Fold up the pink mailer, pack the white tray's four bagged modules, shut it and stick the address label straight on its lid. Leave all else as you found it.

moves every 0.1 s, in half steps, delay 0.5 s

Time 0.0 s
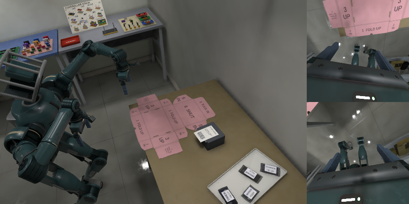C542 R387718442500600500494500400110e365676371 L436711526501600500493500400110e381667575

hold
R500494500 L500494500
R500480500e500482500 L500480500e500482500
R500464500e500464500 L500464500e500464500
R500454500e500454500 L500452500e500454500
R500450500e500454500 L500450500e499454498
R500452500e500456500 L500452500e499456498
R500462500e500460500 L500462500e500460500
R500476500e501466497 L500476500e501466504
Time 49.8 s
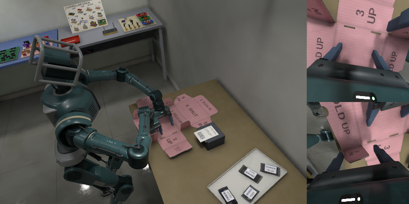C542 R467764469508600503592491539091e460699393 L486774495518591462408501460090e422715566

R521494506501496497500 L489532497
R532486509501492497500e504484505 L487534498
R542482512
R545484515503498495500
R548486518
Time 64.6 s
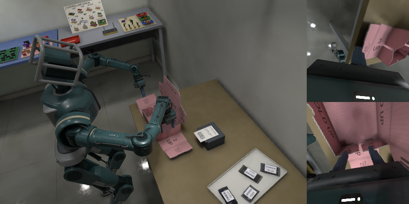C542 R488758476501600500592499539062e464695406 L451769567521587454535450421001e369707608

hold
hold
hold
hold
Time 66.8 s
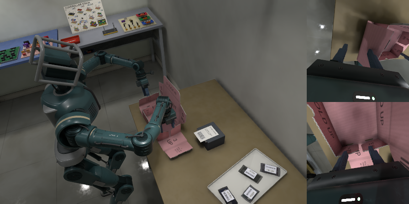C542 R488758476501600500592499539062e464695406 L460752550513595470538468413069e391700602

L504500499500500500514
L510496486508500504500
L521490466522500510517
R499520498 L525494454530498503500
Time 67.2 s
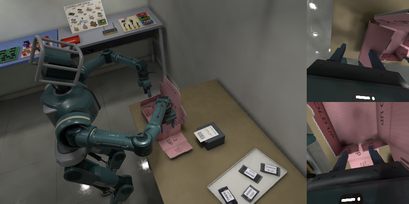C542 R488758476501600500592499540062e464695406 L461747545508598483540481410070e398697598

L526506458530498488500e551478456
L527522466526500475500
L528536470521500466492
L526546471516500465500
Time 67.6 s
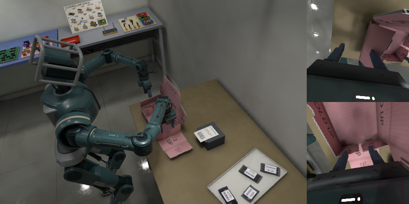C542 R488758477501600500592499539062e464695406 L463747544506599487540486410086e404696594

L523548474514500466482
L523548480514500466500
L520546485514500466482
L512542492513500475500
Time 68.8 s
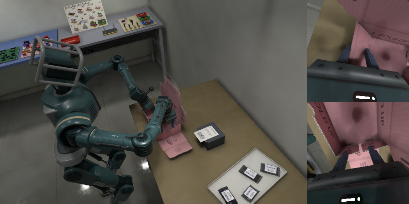C542 R488758476501600500592499540062e464696406 L473764529548584523541502409044e415702582

L499516509484498497490
L499510504482498495490
L500506500491498499493
L501506502501498502495
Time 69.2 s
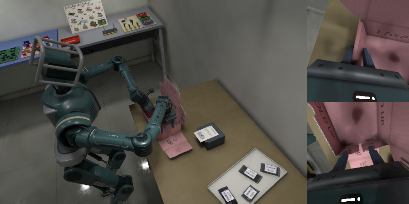C542 R488758476501600500592499540062e464696406 L472766532546584530540511409028e417702580

L501506504503498503495
L501506504505498503495
hold
hold
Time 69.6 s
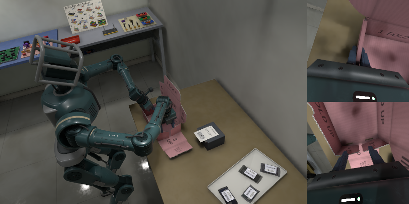C542 R488758477501600500592499540062e464696406 L471768533548584523540502408010e412703585

L499512504505498503508
L499522504
L499532504505498503508
L499540504506498505508
L501540504
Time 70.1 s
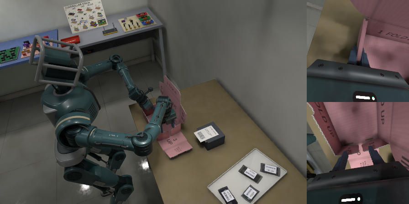C542 R488758477501600500592499540062e465696406 L471768533549584522540501408009e412703585

L501542504
L501540504
L502540506
hold
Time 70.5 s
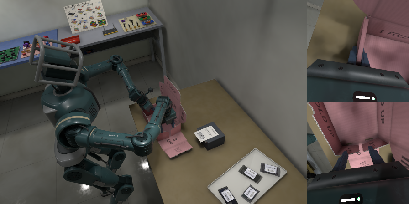C542 R488758476501600500592499540062e464696406 L471770533549584522540501408010e412704585

L504538505506498498512
L504540505
L504540505
L504542507
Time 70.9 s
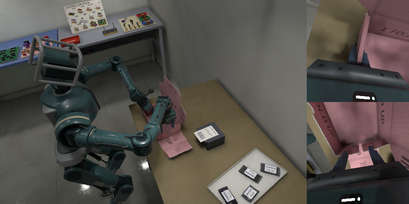C542 R488758476501600500592499540062e465696406 L471772533547586522540501408010e412705585

L504546507
hold
hold
L501508502501498502500
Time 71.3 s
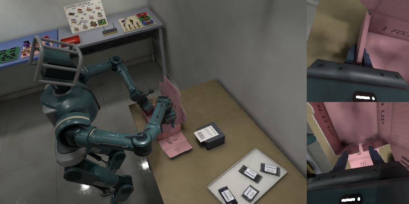C542 R488758476501600500592499540062e465696406 L471772533546586521540501408022e412705585

R502516499 L497478499493498511478e500476506
R500496500 L504470499495498504500e501476504
R501474497501502502460 L504480499
R512470486504516505460
R523480472505530509460
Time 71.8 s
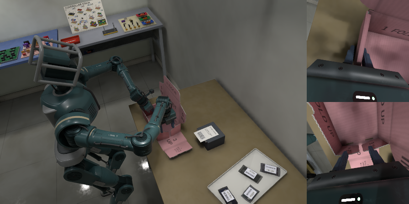C542 R488758476501600500592499540062e465696406 L471772533544587520540501408022e412705585

R526492464504536513460 L500504500
R526494464504536513460 L500508500
R524494463506536513467
R524494463506536513500
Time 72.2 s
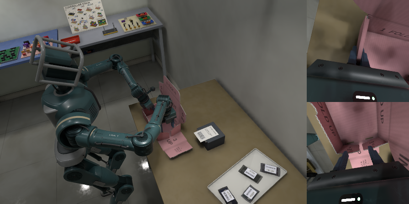C542 R488755476499600500592501538056e464695405 L470769533540590517540500409009e412702586

R524496463506536513500
R522498464504536513500
R521500462504538513500 L500506500502500499500
R521502462504538513500
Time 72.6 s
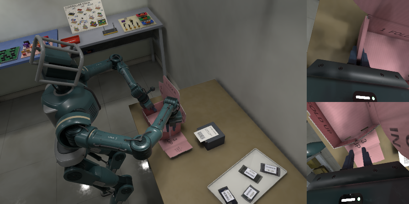C542 R494752467490599506599510509015e463695399 L470769533540590517541499409009e412702586

R519506462506536513500e491498478
R519510462506536513500e488502476
R519510460504536511500e489508478
R517514461504536513500e490510480
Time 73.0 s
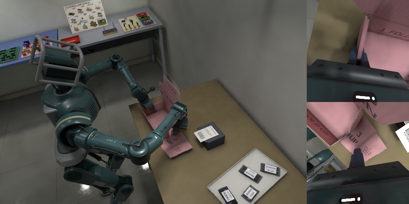C542 R498751460483598512597519486000e461695395 L470769533540590517541499409009e412702586

R515514462506536513500
R513518462506536513500
R512520465504536513500
R512524467504536513500
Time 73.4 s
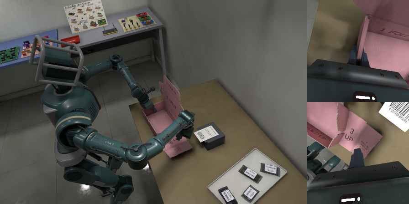C542 R502753452478595522587529461000e459696391 L470769533540590517541500409009e412702586

R512530471506536511500
R507534477506536511500
R503538484504536513500
R501538491504534513500
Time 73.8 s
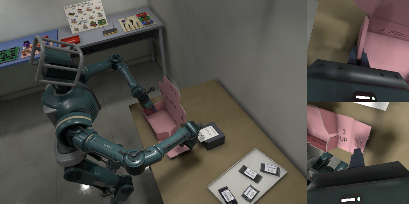C542 R506756443476592533568540438000e456699385 L470769533540590517541499409009e412702586

R501526496502522508500
hold
hold
hold
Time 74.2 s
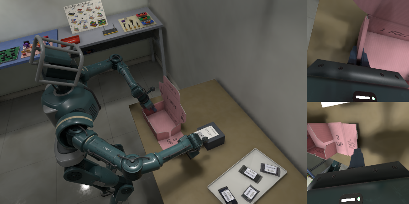C542 R507763438478588542545547424000e453703382 L470769533540590517541499409009e412702586

hold
hold
R500500500
hold
hold
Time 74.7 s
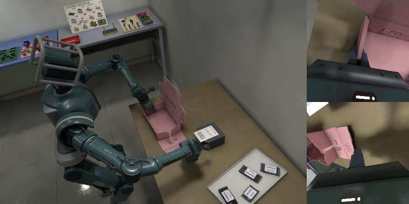C542 R507767437479587545535549421000e452704381 L470769533540590517541499409009e412702586

R498530507
R498556513500502500500e504516513
R493544523
R488510529 L501504502
R486478530503500501500
R488456527504500501514
R484454536509500503500
R481464546512500505525
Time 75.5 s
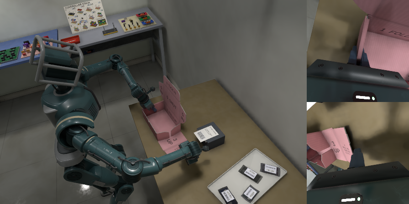C542 R507774439480587545535549420000e453707383 L470769533540590517541500409009e412702586

R480476544510500505500
R483480539503500503521
R486472534488498495500
R488460529475498487520
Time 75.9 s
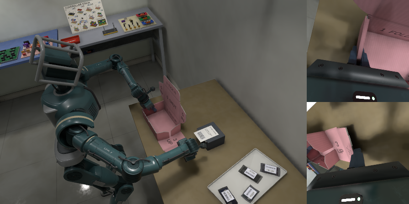C542 R504768445479586547535551421007e453705382 L470769533540590517541500409009e412702586

R487452531468500485500e518452517
R484450536466500486520
R482452543466500486500
R481458546466500486519
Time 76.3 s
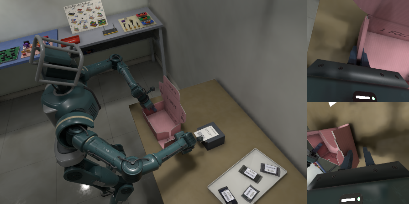C542 R501763453477583551533556424036e453705382 L470769533540590517541500409009e412702586

R480468548466500486500
R480478548468500485511
R483496545480502477500
R489512543496502468500
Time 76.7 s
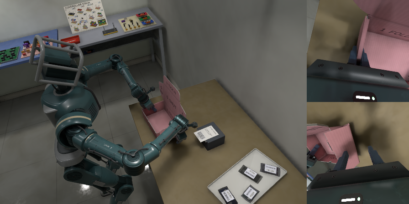C542 R497752461487595529538532413069e458694388 L470769533540590517541500409009e412702586

R492530540507500464500
R494540540514500464492
R495546537514500466500e501516497
R496544533514500466481
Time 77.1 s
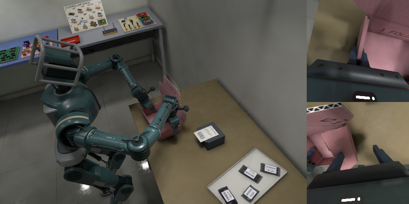C542 R494746470497600507540508409090e462689398 L470769533540590517541500409009e412702586

R498544528514500466500
R500544521514500470482
R502540508508498481500
R505534496499498492485
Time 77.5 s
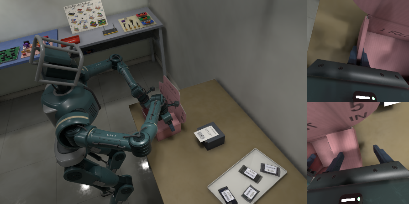C542 R491751479523597509540499408087e463690401 L470769533540590517541500409009e412702586

R506528487492500496500
R506522487488500495486
R509518482484500495500
R507518483484500495490
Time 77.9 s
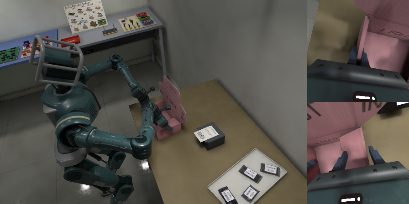C542 R491761485548586520540499408056e463697401 L470769533540590518541500409009e412702586

R508516481486502494500
R507514483491502497490
R506514486504502505490
R503514491516502510490e491500471
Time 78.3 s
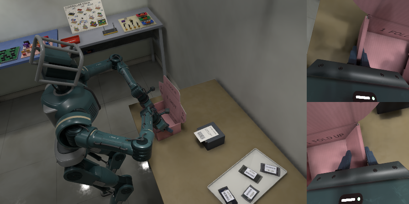C542 R492766483551584517540494409037e463698402 L470769533540590518541500409009e412702586

R502512493511502507490e493500479
R503506495501502504479
hold
hold
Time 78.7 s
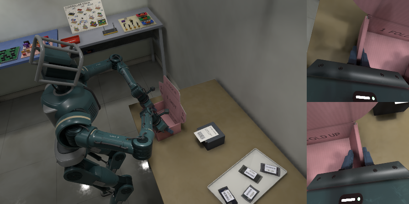C542 R493767481554583512541487410026e463699402 L470769533540590517541499409009e412702586

R502504499
hold
hold
hold
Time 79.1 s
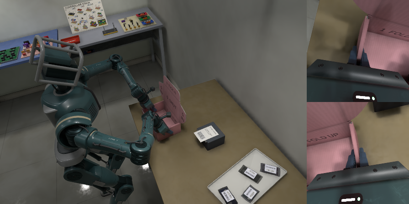C542 R493768480549585520541498409009e462699397 L470769533540590517541500409009e412702586

hold
R503512497496502499508
R503520497
R503532495496500499508
R503540495
R503540495
R503538495496502499500
R503536495
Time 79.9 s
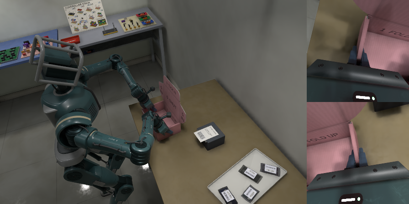C542 R493769480550585520541498409010e462699397 L470769533540590517541500409009e412702586

hold
hold
R505534496496502495512
hold
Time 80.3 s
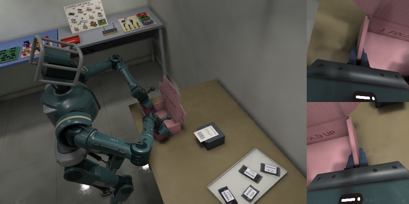C542 R493772480549585520541498409010e461701398 L470769533540590517541499409009e412702586

R505536496
R505538496
R505542496
hold
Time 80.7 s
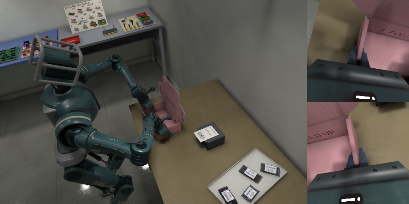C542 R493772480548586520541498409009e462701398 L470769533540590518541499409009e412702586

hold
R501504497500502506500
R497474497499502515500e503472495
R502464499501502508500
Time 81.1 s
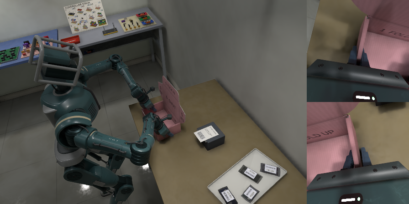C542 R493773479548586519541497409022e462701398 L470769533540590518541499409009e412702586

hold
hold
hold
hold
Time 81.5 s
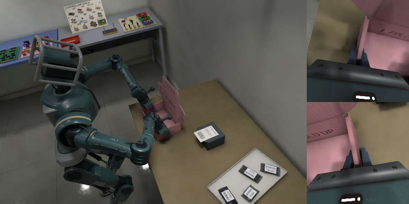C542 R492773479543588518541498409022e462701399 L470769533540590517541499409009e412702586

hold
R487464494497500505508 L500504500502500499521
R476428485495500510500
R485416465494500514500
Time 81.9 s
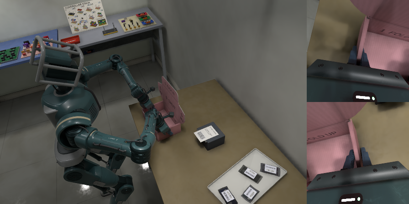C542 R492769479540590518541500409022e462697398 L470769533540590517541499409009e412703586

R503426444492500515500 L498494501500500500500
R528448424492500515500 L487464494497500505500
R547468410493500517500e473480448 L475430493497500509500
R556476405493502517500e473484454 L465416509495500512500
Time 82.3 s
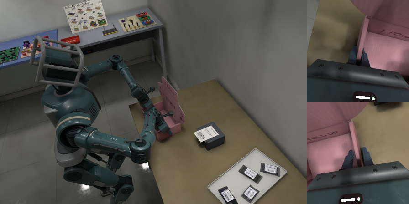C542 R490763478538591517541500409030e462696397 L470769533540590518541500409015e412703586

R554480407494502514500e479492467 L460424534495500512500
R545484423494500513500e484496478 L459452568494500514500
R535486438494500508500 L465468593494500514500
R519494467 L466484605494500513500
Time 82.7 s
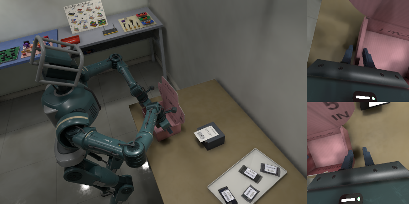C542 R493750465527595512541500409030e458688388 L468764532538591517541500409030e412701586

R506498487498500501500 L469484606494500513500
L468484605494500513500
Re500500500 L471484600495500512500e426486530
L475486586495500512500
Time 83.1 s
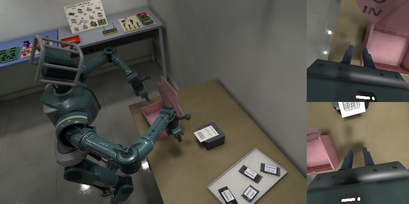C542 R504745445516598507540500409030e453686380 L459750545529595513540500409030e399692597

L481490567497500509500
L491496537
L497498511
hold
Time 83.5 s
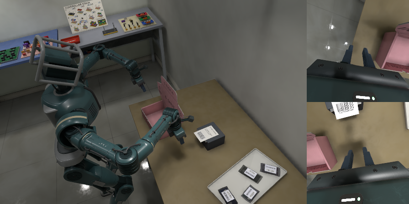C542 R505745444516598507540500409030e452685379 L453746565521597509540499408030e385691605

hold
hold
hold
L498500501
